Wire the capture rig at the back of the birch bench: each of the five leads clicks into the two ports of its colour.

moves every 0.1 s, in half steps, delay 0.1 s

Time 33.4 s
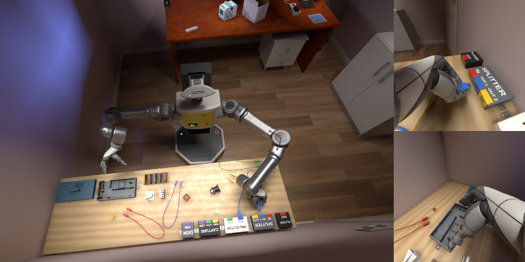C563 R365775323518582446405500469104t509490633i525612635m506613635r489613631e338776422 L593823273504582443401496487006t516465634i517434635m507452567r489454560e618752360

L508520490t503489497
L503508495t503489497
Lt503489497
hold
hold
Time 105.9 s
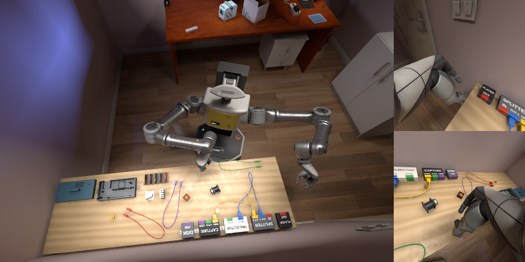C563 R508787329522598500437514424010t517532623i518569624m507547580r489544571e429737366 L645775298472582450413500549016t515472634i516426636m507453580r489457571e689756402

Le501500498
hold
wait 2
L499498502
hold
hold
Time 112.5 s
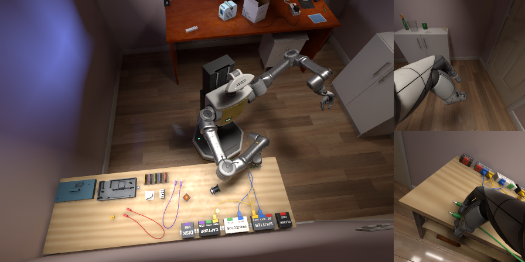C563 R603834351518598503507502400009t517532623i518568623m507547580r489544571e534763317 L720775431517582445404500471016t515472634i516426636m507453580r489457571e675756534

hold
Ri499503502
Rt501503500i500501502
R498502499t501506500i500497501
Ri500496500
R498500499t501506499i500495500
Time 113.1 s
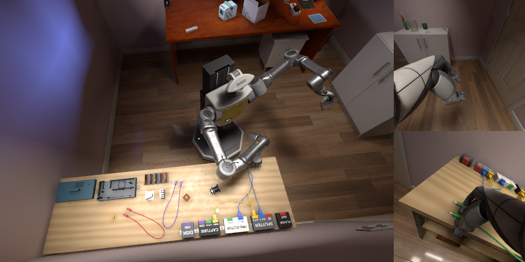C563 R603834351518598503507502400006t517535623i518566624m507547580r489544571e534763317 L720775431517582445404500471016t515472634i516426636m507453580r489457571e675756534

Rt501506499i500496500
R497498501t500501499i500501500
Rt500503499i500497498m500500499r500500499
Rt500504498i501495497m500500497r500500497
Rt500504499
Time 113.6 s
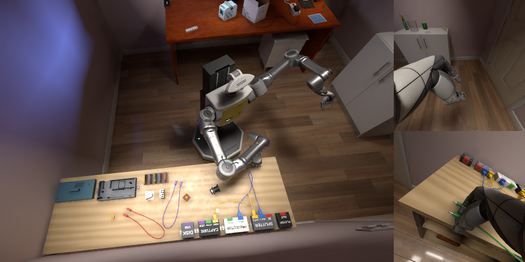C563 R603834351517598504507503400000t518539622i519564624m507547580r489544571e534763316 L720775431516582445404500471016t515472634i516426636m507453580r489457571e675756534

Rt500504499m500500497r500500497
Rt500504499m500500497r500500497
Rm500500497r500500497
Rt500504499m500500497r500500497
Rm500500497r500501497
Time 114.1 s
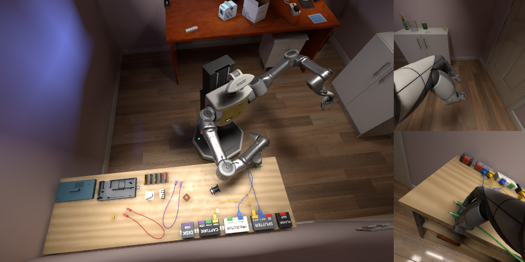C563 R603834351517598504507503400000t518540622i519562623m507547575r489544566e534763316 L720775431516582445404500471016t515472634i516426636m507453580r489457571e675756534

hold
Rt500506498i501494498m500501498r500501498
Rt501510496i502490496m500501498r500501499
R497496501t501513495i502488494m500501498r500501498
R497492501t501513495i502488494m500501498
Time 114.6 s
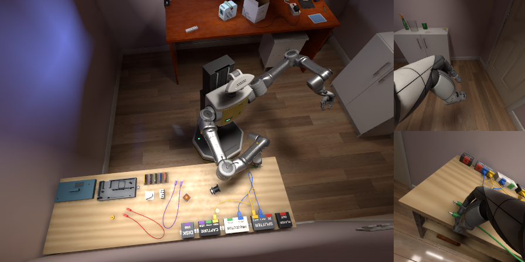C563 R603834351517598504507503400000t518540622i519562623m507548571r489545563e534763316 L720775431516582445404500471016t515472634i516426636m507453580r489457571e675756534

R497488501t501513495i502488494r500501498
R498482499t501513495m500500499
R498474499501500498500t501513495m500500499
R493466496500504491500t501513495
R488458493501508482500t501513495
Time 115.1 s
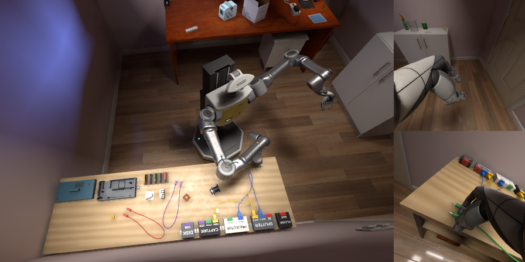C563 R603831351518598505507503400000t518541622i519561623m507549568r489547560e533761316 L720775431516582445404500471016t515472634i516426636m507453580r489457571e675756534

R481448485502512476500t501513495
R474442477500518470500t501513495
R465436467498526467500t501513495
R457434458498534467500t501513495
R446442445497540473500t501513495
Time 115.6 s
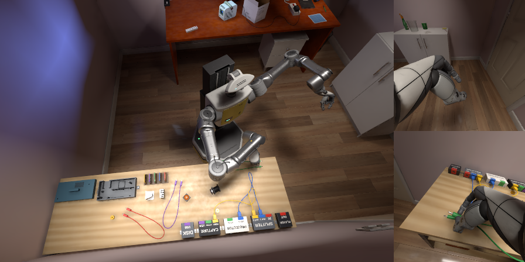C563 R600818347538593501496503400000t518541622i519561623m507549568r489547560e519755314 L720775431516582445404500471016t515472634i516426636m507453580r489457571e674756534

R438458434495542479500t501513495e430468503
R436474426494544485500t501513495e437462506
R434482425496546491500t501513495e449462511
R435490423497548496500t501513495e459460512
R435496423500550500500t501513495e470460513
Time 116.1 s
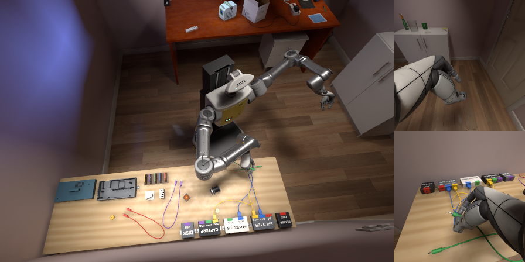C563 R584806327553582478457504410000t518541622i519561623m507549568r489547560e501747315 L720775431516582445404500471016t515472634i516426636m507453580r489457571e675756534

R437498424499550502500t501513495e477462513
R438498422499550502500t501513495e480470512
R438500422501550503500t501513495e483476511
R438504422503550504500t501513495e486482508
R439508421503548504500t501513495e483496502
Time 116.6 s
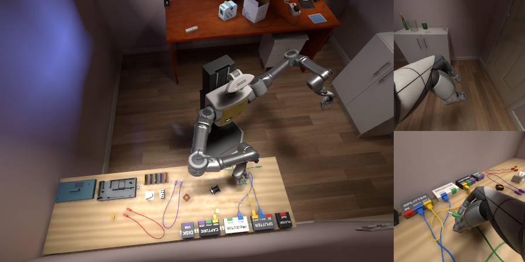C563 R567805305538582457421504438000t518541622i519562623m507549568r489547560e493738318 L720775431516582445404500471016t515472634i516426636m507453580r489457571e675756534

R440512419505546503500t501513495
R441524417511544506500t501513495
R442534418517542507500t501513495
R451548423524538506500t501513495
R460560432531532506500t501513495
